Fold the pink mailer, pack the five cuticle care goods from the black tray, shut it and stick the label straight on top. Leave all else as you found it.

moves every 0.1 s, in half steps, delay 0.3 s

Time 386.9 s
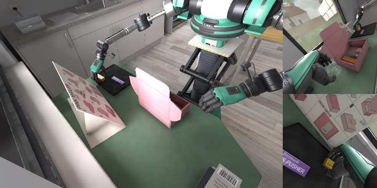C545 R413652446501599513437510423039t515520624i521574625m504575625r488576622l473577609e489591514 L554622348462592510592537510040t515481624i521426626m504426625r487425621l472424609e674567367

Rt500505500i500495500m500494500r500494500l500494500
Rt500511500i500489500m500489500r500489500l500488500
Rt500511500i500488500m500488500r500488500l500488500
Rt500509500i500495500m500495500r500494500l500495500
Rt500502499i500499499m500500499r500496500l500497500
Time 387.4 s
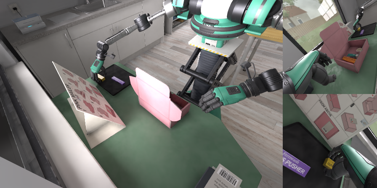C545 R413653446501599513437510423035t515522624i521572625m504571625r488572622l473573609e489591514 L554622348462592510592537510040t515481624i521426626m504426625r487425621l472424609e674567367

Rt501510497i500496498m500499498r500498499l500498500
Rt501516495i500492498m500496498r500497499
Rt501517495i500492498
R500490500i500490498m500495499l500499500
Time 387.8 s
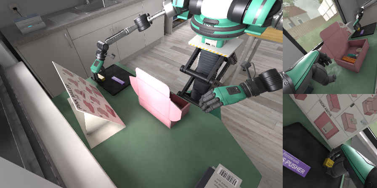C545 R413653446501599513437510423026t515525625i521566625m504566626r487564622l473564609e489591514 L554622348462592510592537510040t515481624i521426626m504426625r487425621l472424609e674567367

R500474500
R500450500
R500426500t500516496i499490497m500495498
R500430500
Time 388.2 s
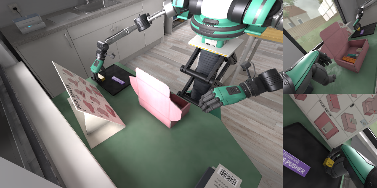C545 R413651446501599513437510423023t516528624i521566626m504566625r487564622l473563609e489590515 L554622348462592510592537510040t515481624i521426626m504426625r487425621l472424609e674567367

R500460500
hold
hold
hold
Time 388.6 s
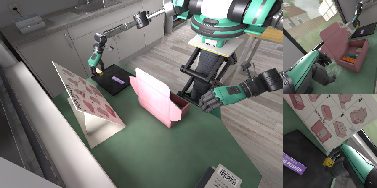C545 R413639446500599513437510423023t516527624i521566626m504565625r487564622l473562609e488587517 L554622348462592510592537510040t515481624i521426626m504426625r487425621l472424609e674567367

R504462498500498500500
R513428495500494500500t499516495
R543428486500484500500
R578456475501472499500
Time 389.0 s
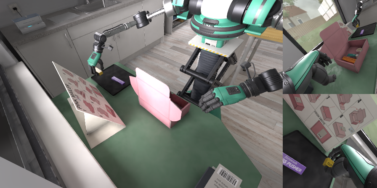C545 R413639446501599513437510423023t516527624i521566625m504565625r487564622l473562609e488587517 L554622348462592510592537510040t515481624i521426626m504426625r487425621l472424609e674567367

R599482467501464499500
R604492463500462497500e507500531
R606500463500460497500e505500524
R608500464500460497500
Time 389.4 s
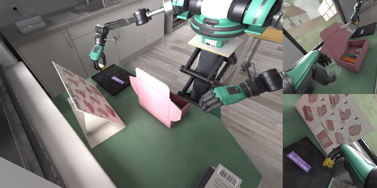C545 R426626441498599513451510413023t515527624i521566625m504565625r487564622l473562609e488584523 L554622348462592510592537510040t515481624i521426626m504426625r487425621l472424609e674567367

R609500463500460497500
R608498461499460499500
R606500463499460499500
R608500464501460499500
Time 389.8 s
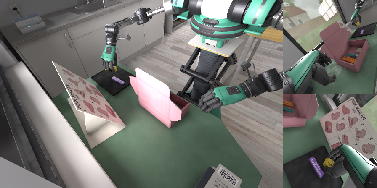C545 R447626434495599512477511403023t515527624i521566625m504565625r487564622l473562609e489585527 L554622348462592510592537510040t515481624i521426626m504426625r487425621l472424609e674567367

R608498464501460499500
R606498460500460497500t498516495r501497499
R599500456500460497500
R592500446499460499500e496512449
